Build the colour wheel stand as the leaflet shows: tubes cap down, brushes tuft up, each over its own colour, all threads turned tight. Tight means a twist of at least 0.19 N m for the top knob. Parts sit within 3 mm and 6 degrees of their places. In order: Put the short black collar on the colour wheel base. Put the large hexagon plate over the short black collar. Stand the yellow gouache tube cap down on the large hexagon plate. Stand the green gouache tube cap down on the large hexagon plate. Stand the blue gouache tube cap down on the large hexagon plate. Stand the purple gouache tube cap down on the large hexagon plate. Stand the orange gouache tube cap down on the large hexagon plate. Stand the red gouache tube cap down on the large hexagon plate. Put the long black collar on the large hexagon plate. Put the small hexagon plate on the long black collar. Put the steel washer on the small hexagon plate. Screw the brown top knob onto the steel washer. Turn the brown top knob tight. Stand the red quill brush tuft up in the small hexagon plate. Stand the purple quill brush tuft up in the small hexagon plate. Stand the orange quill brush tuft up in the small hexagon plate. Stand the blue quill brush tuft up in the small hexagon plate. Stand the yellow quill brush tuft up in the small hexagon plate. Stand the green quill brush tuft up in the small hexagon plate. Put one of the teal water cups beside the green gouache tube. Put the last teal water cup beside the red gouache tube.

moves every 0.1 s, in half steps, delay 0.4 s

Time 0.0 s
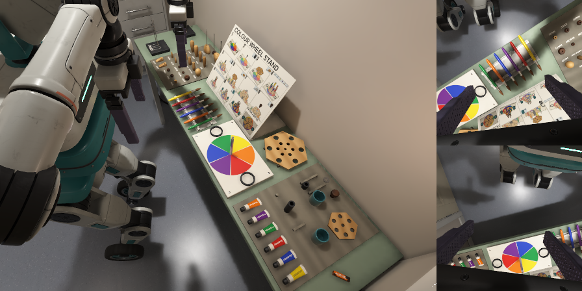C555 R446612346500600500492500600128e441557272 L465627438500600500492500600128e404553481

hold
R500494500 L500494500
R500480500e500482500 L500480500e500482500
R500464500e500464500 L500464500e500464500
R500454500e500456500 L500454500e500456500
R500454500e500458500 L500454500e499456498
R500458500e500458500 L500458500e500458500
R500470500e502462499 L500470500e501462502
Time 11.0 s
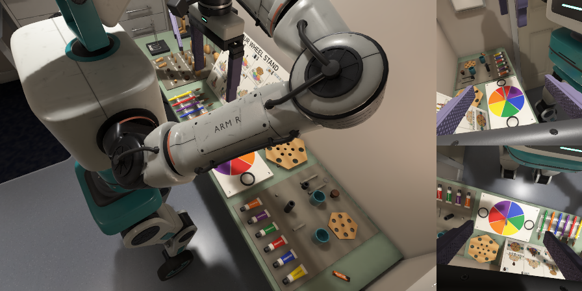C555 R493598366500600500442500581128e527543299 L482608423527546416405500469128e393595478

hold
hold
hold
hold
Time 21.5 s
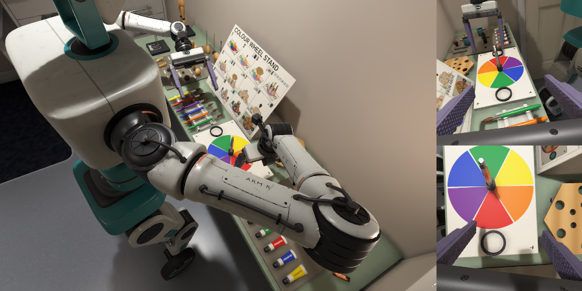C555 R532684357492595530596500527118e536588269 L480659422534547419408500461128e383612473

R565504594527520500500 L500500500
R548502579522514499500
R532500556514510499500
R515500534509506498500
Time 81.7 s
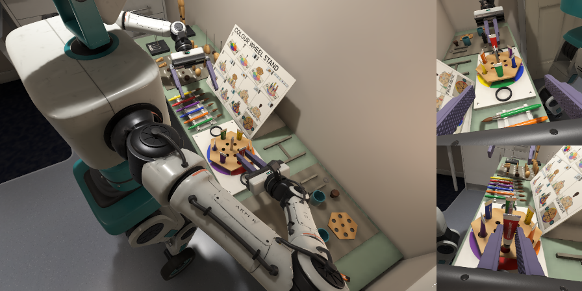C555 R518674362458542581589500546022e526595255 L480659422534547419408500461128e383612473

R497526500497500500500
R498528501
R500526500
R502524499
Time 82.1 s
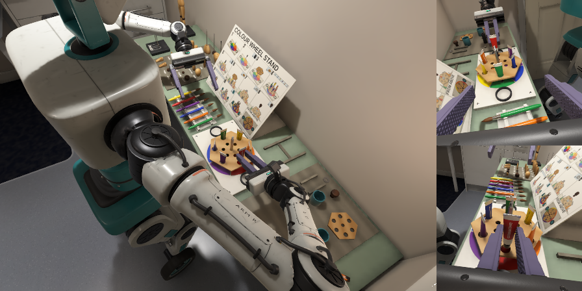C555 R518674361458541581589500546022e527596255 L480659422534547419408500461128e383612473

R500520500
R500514500
R500510500
hold
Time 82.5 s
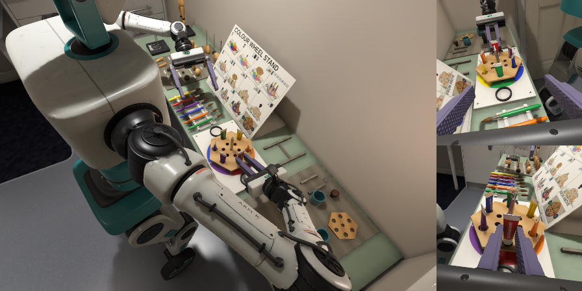C555 R518680361458542580589501546022e529598258 L480659422534547419408500461128e383612473

hold
hold
R500500500500500500515
hold
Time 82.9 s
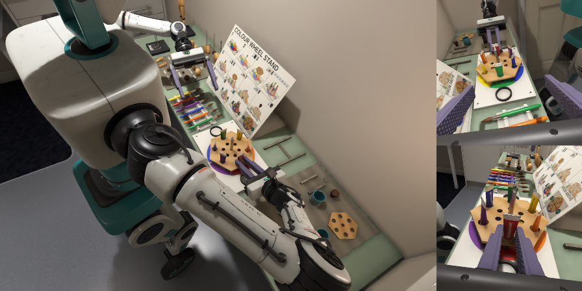C555 R518683361458542580589501546022e530599260 L480659422534547419408500461128e383612473

hold
hold
hold
hold
R502496496
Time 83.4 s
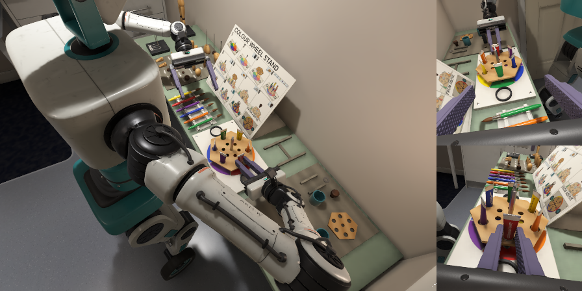C555 R518684361458542580589501546032e530599260 L480659422534547419408500461128e383612473

R504490489
R513482478496498498505
R527476463487496492500
R539476449476492485500
R551484438463488477500
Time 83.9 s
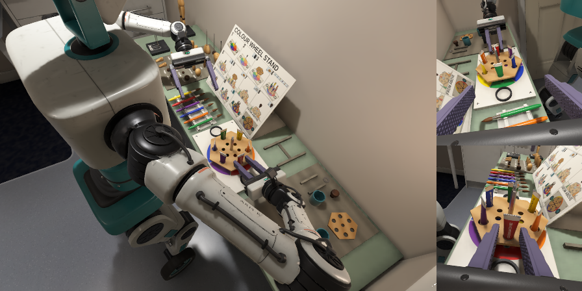C555 R518683361458542580589501546037e530599260 L480659422534547419408500461128e383612473

R560490433454488472500
R571496428447486465500
R581500418439482458500
R590498413436482453500
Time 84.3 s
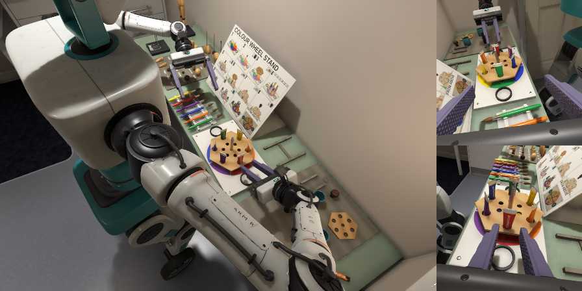C555 R525678351458556572586500550042e525594253 L480659422534547419408500461128e383612473

R591494415437484452500
R578492427446486458500
R555492450462488469500
R531494472477492482500
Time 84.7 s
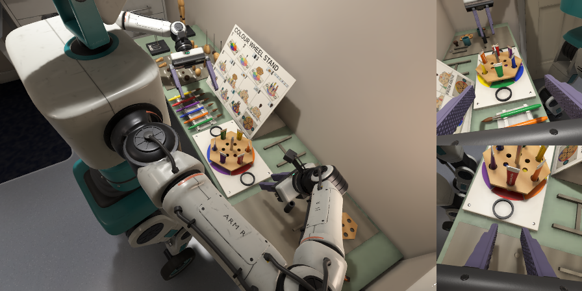C555 R541677334474589537580499560042e521591249 L480659422534547419408500461128e383612473

hold
R502500499
hold
hold
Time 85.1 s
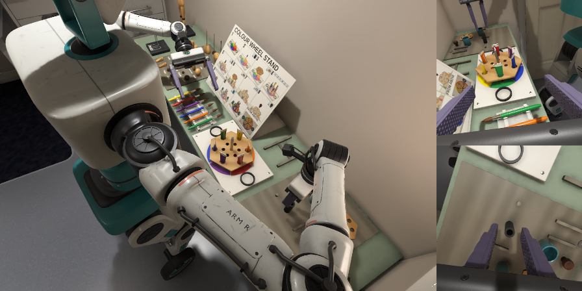C555 R556676321498600503574499567042e525590253 L480659422534547419408500461128e383612473

hold
R500514500
R503528500
R503538500499500498500
R502544499
R502534499
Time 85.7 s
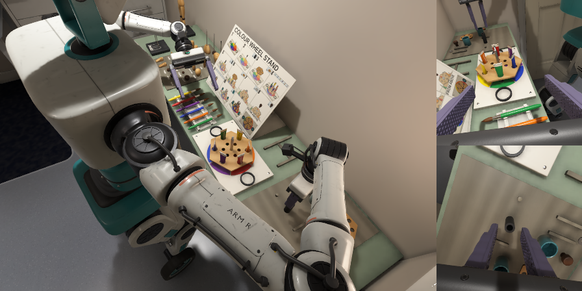C555 R557675320500600500573500568042e526590254 L480659422534547419408500461128e383612473

R502518499500500500468
R500508500
hold
hold
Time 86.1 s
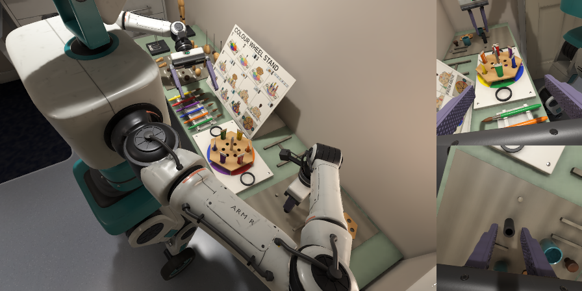C555 R557682320500600500573500568042e527591256 L480659422534547419408500461128e383612473

hold
hold
R500498500
R500490500
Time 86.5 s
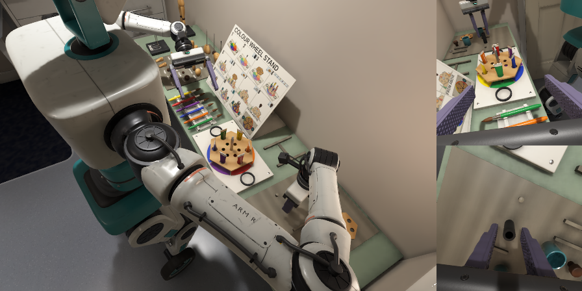C555 R557686320500600499573500568042e528592256 L480659422534547419408500461128e383612473

R500478503
R495464506500498500500
R485454516500494500500
R470450537500484500500e507486510 Le500502500
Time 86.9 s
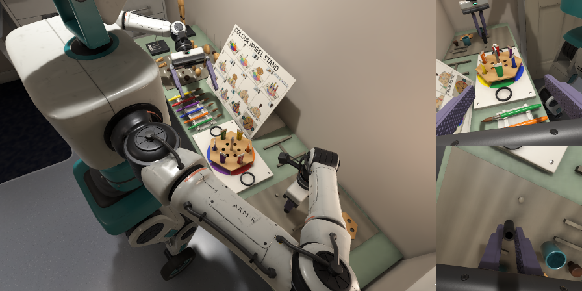C555 R557686320500600499573500568020e528592256 L480659422534547419408500461128e383612473

R454450556501476502500
R438452574500470500500
R426456585498466501500
R424458589498464501500
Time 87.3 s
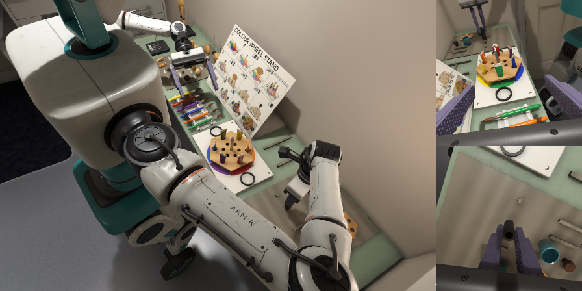C555 R556678322500600500572500570020e527591255 L480659422534547419408500461128e383612473

R424460589501464502500
R422460590501464502500e539470590
R422458590501464502500e535466604
R425458590501464502500e525466608
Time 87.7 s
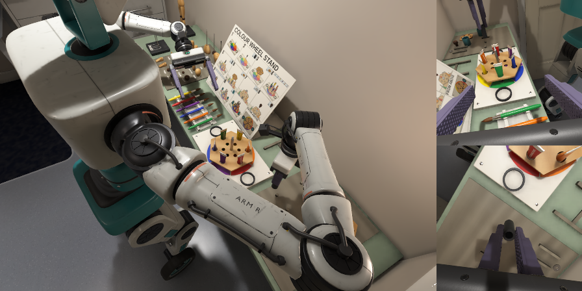C555 R543668337501600500555500584020e533587264 L480659421534547419408500461128e383612473

R427464586501466502500
R438472574501470502500
R451484558501476502500
R469496538501486502500
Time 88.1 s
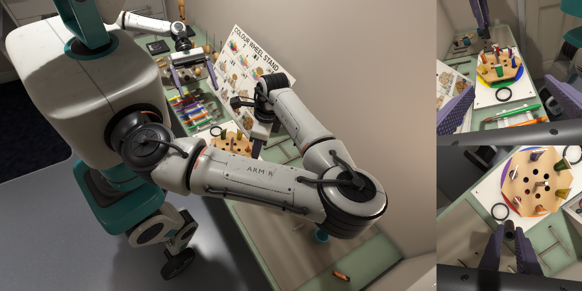C555 R526658357501600499530500595020e542581285 L480659422534547419408500461128e383612473

R484504519501494502500
R493504508
hold
hold
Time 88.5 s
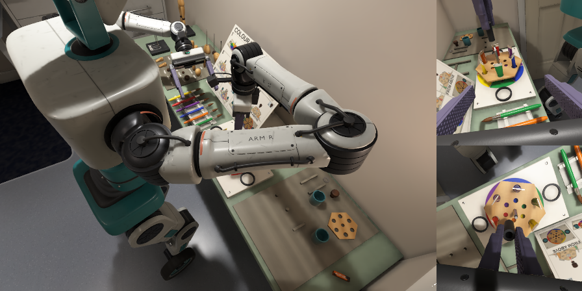C555 R512652373501600499507501600020e544577306 L480659422534547419408500461128e383612473

hold
R502504499500498500500
R502510499
R502518499
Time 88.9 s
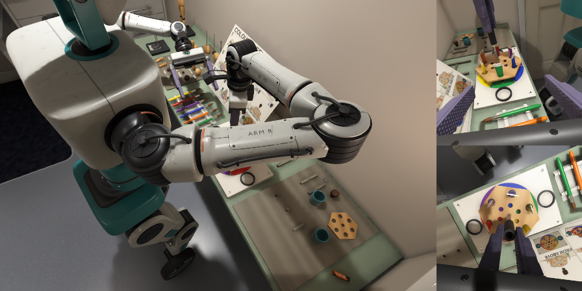C555 R510653376500600500504500600020e544577310 L480659422534547419408500461128e383612473

R500522500
R500526500
R500532500
R500544500
R500554500e502520509
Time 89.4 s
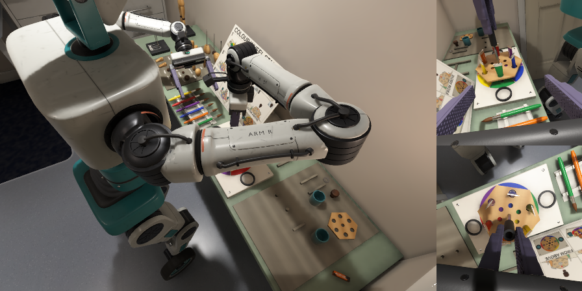C555 R510655376500600500504500600020e545578310 L480659422534547419408500461128e383612473

R500560500
R500558500
R500544500
R500524500
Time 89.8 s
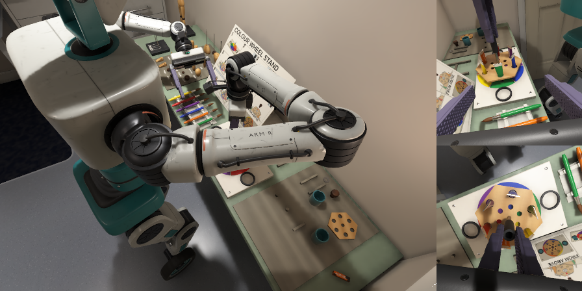C555 R510663376500600500504500600020e545582311 L480659422534547419408500461128e383612473

R500510500
hold
hold
R500500500500500500517
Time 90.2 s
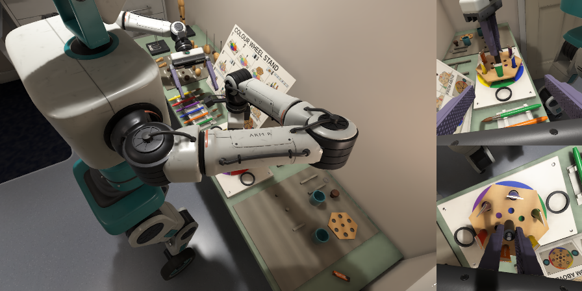C555 R510675376500600500504500600020e545587313 L480659422534547419408500461128e383612473

hold
hold
hold
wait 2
R500498500
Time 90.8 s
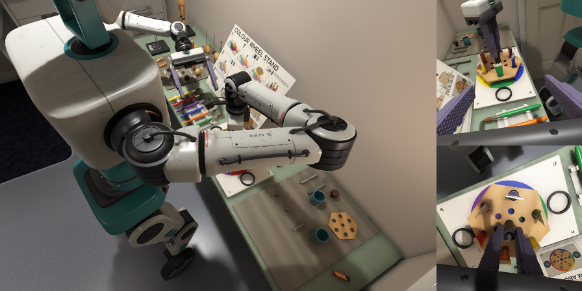C555 R510676376500600500504500600020e545588313 L480659422534547419408500461128e383612473

R500490500
R502478499
R510462493
R521452485
R543458468
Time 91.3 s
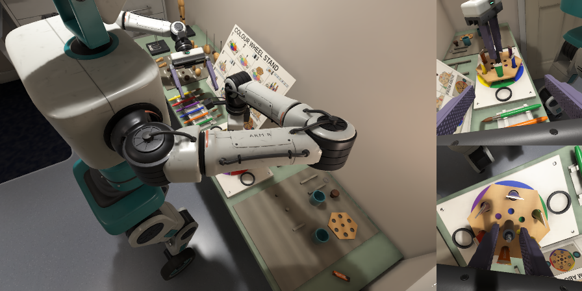C555 R510676376500600500504500600037e545588313 L480659422534547419408500461128e383612473

R566472451500500500540
R584494435500498500540
R599512425500498500540e483506396
R605524420500498500540e477508405
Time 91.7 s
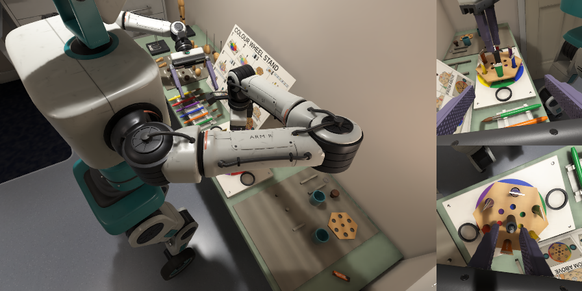C555 R512668374500600500504500600037e545584309 L480659422534547419408500461128e383612473

R606526421499498498540
R605528420499498498540
R606528421499500498528
R606526421499500498500
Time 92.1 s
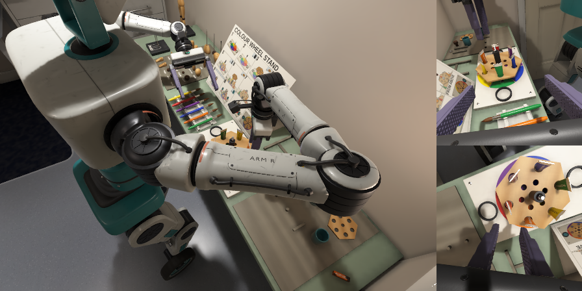C555 R530666361499600501503499600037e543584288 L480659422534547419408500461128e383612473

R605526423499498498500
R605526423
R606526421499498498500
R606530421e502504503
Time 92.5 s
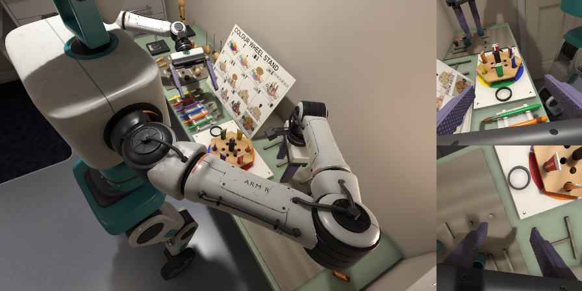C555 R553672343499600501502499600077e538587271 L480659422534547419408500461128e383612473

R603534424500498497500e511502514
R592538432e515508526
R580538443498498497500e514518532
R557532460
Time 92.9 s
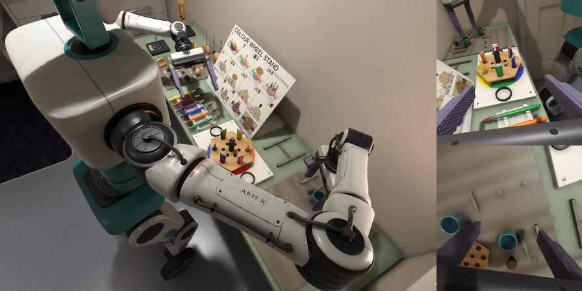C555 R576678325499600500500500600104e535590267 L480659422534547419408500461128e383612473

R536524478
R518512494
R506504501
hold
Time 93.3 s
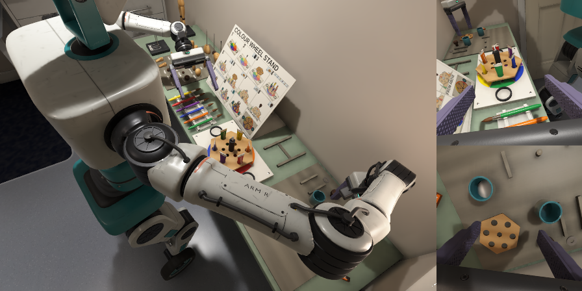C555 R597686310499600500499500600104e538592272 L480659422534547419408500461128e383612473

hold
R500510500
R500522500
R500532503
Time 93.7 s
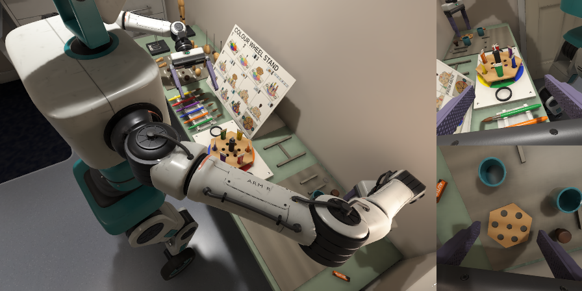C555 R601689307500600500499500600104e539594275 L480659422534547419408500461128e383612473

R501534502500502500500
R500526500
R500516500502500499470
hold
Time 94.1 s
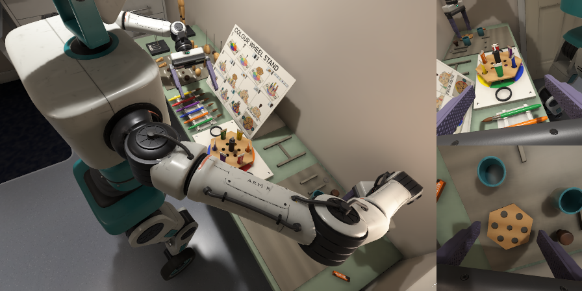C555 R601691307500600500499500600104e539595276 L480659422534547419408500461128e383612473

R500500500500500500500
hold
hold
hold
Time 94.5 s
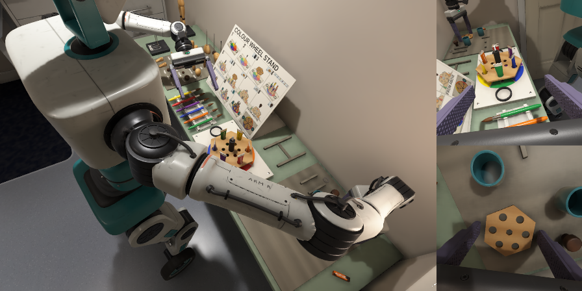C555 R601697307500600500500500600104e540598278 L480659422534547419408500461128e383612473

hold
R500492500
R498480501
R492462506
R482452513500498500500
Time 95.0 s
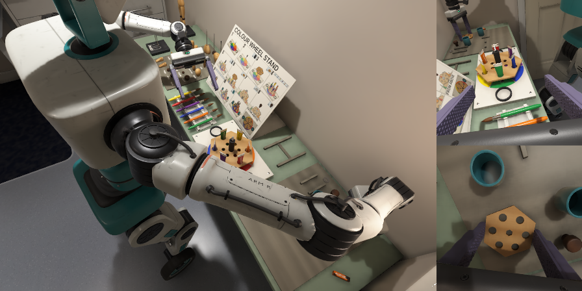C555 R601697307500600500500500600085e540598278 L480659422534547419408500461128e383612473

R466448528500494500500
R444448542501490502500
R424456556500488503500
R410464567500486503500
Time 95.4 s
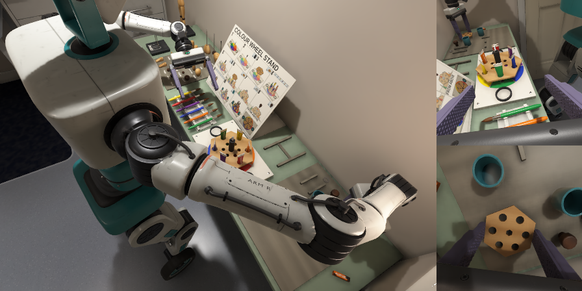C555 R601693307500600500500500600085e539596275 L480659422534547419408500461128e383612473

R405472573500484500500e494484489 Le500502500
R403476574501484502500
R402476573500484503500
R402476573500484503500
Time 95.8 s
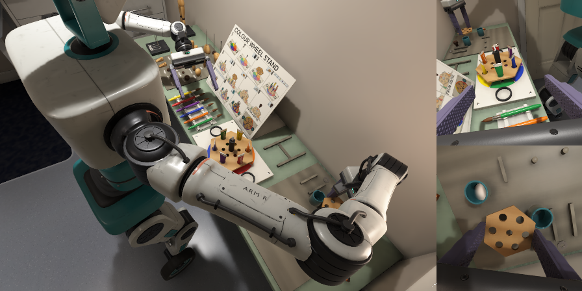C555 R589682316500600500493500600085e536591268 L480659422534547419408500461128e383612473

R403476574501484502500
R400476574500484503500
R401476575500484503500e523484548
R403478574501484502500e524480559
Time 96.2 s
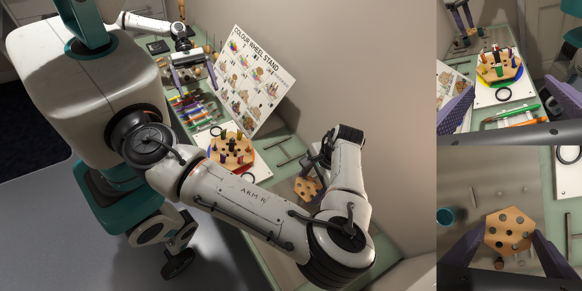C555 R568676332501600500481501598085e535588267 L480659422534547419408500461128e383612473

R402478573501484502500e524482572
R402476573501484502500
R405476573501484502500
R407478569500484503500
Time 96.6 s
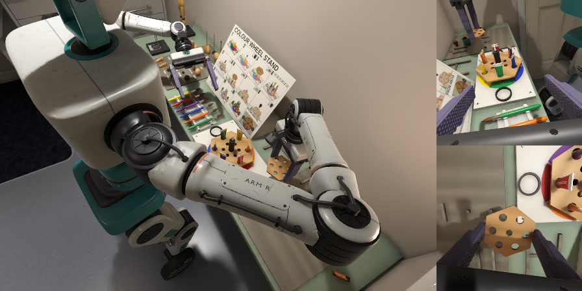C555 R547670348501600499469501595085e539586276 L480659422534547419408500461128e383612473

R420486559500486503500
R437496546501490502500e501490569
R460504530501494502500
R481506514501496502500
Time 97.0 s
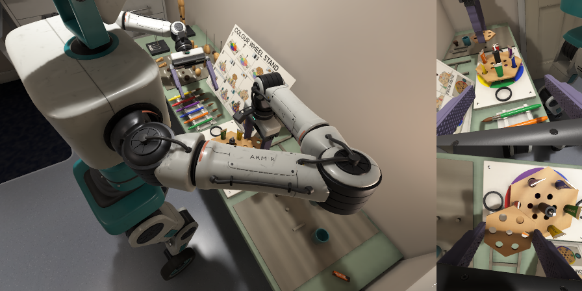C555 R525665365501600500458501591085e544583294 L480659422534547419408500461128e383612473

R492506506
hold
hold
hold
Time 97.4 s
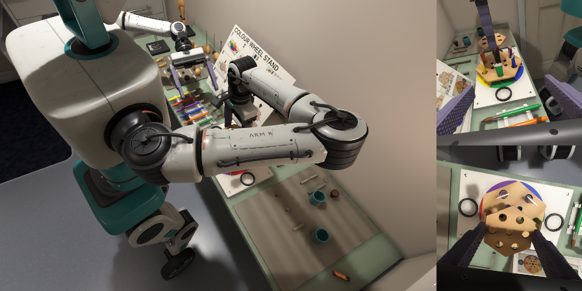C555 R511664375500600499451501587085e545581310 L480659422534547419408500461128e383612473

R503504500
R503508500
R500516500
R499522498502500499500
R500526500
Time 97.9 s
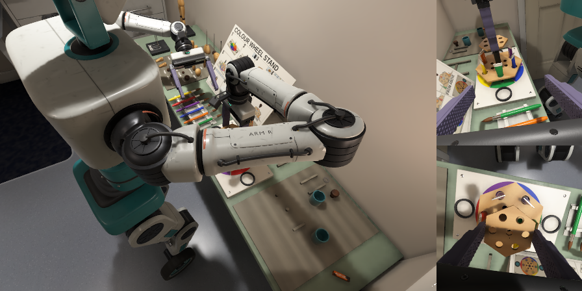C555 R510664376500600500450500587085e545581311 L480659422534547419408500461128e383612473

R500524500
R500518500
R500512500
hold
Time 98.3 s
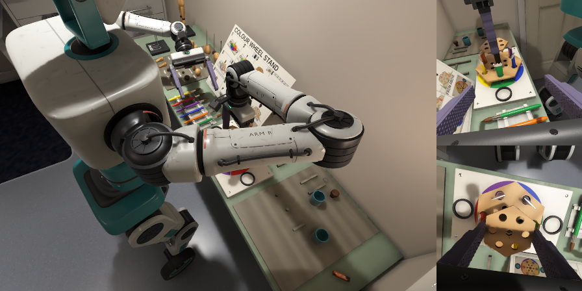C555 R510668376500600500450500587085e545583311 L480659422534547419408500461128e383612473

hold
hold
R500500500500500500516
hold
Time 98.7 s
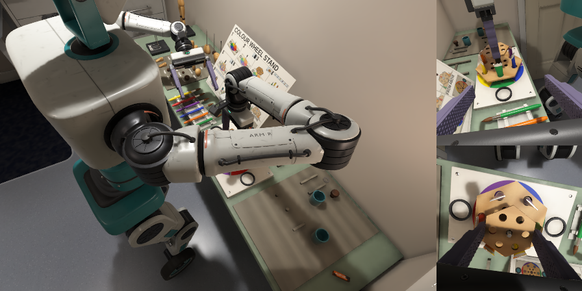C555 R510672376500600501450500587085e545585312 L480659422534547419408500461128e383612473

hold
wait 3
R500494500
R500486500
R506476498
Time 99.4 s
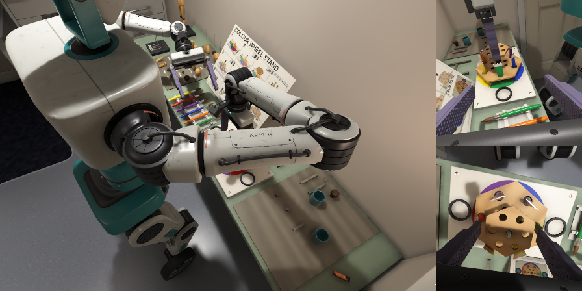C555 R510672376500600501450500587101e545586312 L480659422534547419408500461128e383612473

R515466496
R534468489500500497500
R561480482502500496500
R587500476504502495460
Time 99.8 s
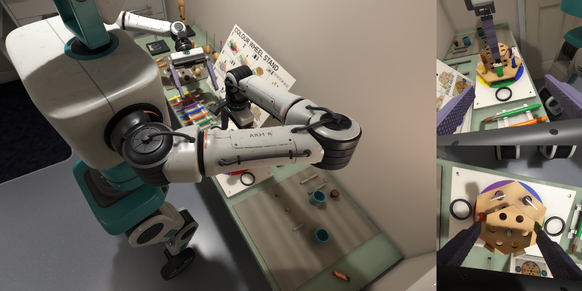C555 R511670376500600501450500587101e545585311 L480659422534547419408500461128e383612473

R606516471504502492460e495502436
R616528469504502492460
R619532469504502492500
R617538466503502490460
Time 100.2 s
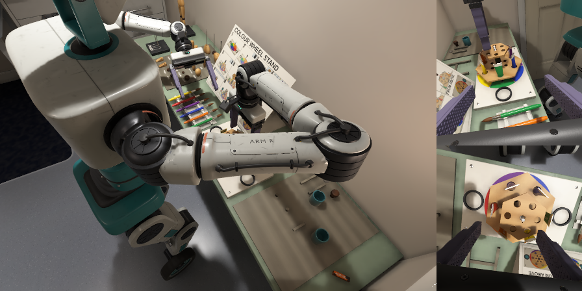C555 R521664373502600502450499587101e545582304 L480659422534547419408500461128e383612473

R618540468504502489478
R618540468504502489500
R618538468504502489500
R616538469504500492500e498512494
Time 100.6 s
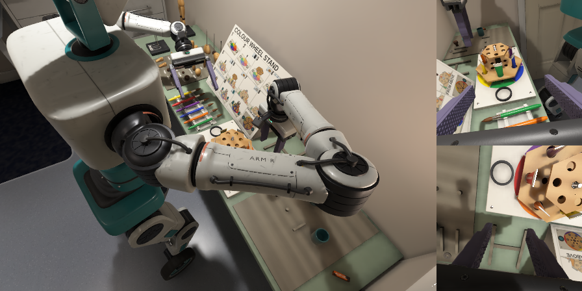C555 R546671366507600505451499587061e544585291 L480659422534547419408500461128e383612473

R616540469504502492500e500512503
R612538470504502489500e503516510
R601534472504502489500
R580526481
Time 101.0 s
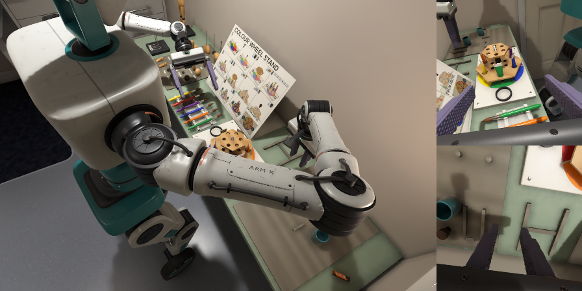C555 R572679359514599508452500588040e543589285 L480659422534547419408500461128e383612473

R554518490504500495500
R532510496
R512504499500500497500
hold
